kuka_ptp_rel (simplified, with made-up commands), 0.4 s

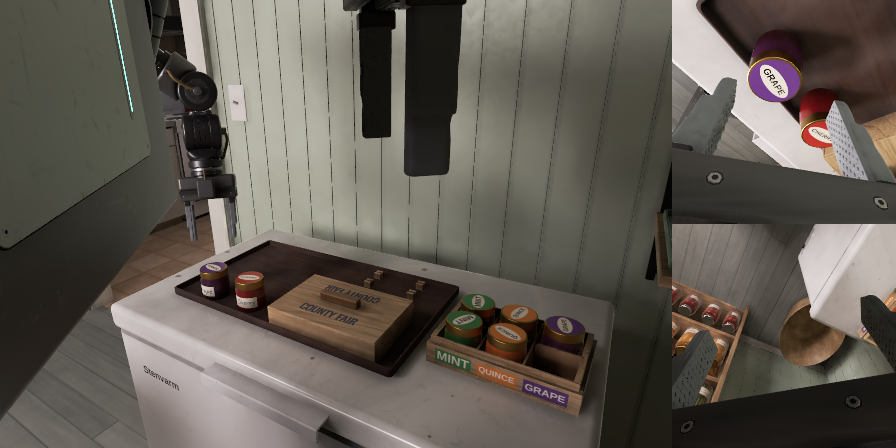R joints 124 3 -83 127 -75 32 -140, 316 -16 418, 0 0 -100, 0 100 0, 110. L joints 68 121 -110 115 -52 7 -8, 80 599 136, 1 -21 -98, 100 4 0, 70. Torso joints 878. Camera 250 -279 459, 9 93 -34, 99 -11 -4

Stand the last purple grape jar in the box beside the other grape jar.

R: PTP_REL {A1 0.07, A2 -0.07, A3 0.13, A4 0.15, A5 0.04, A6 0.03, A7 0.27}
L: PTP_REL {A1 -0.13, A2 0.31, A3 -0.53, A4 -0.52, A5 0.51, A6 0.30, A7 -0.85}
